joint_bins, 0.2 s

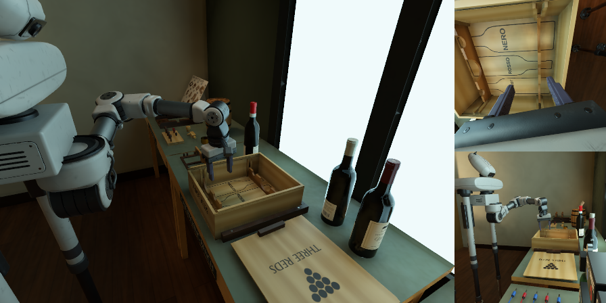R joints -84 104 81 124 78 88 36, 621 143 152, 7 6 -100, -97 -21 -8, 66. Torso joints 554. Base. Camera 377 -508 576, 34 83 -44, 92 -38 1

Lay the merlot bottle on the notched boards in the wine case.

150 140 129 133 142 120 61 154 128 128 128 128
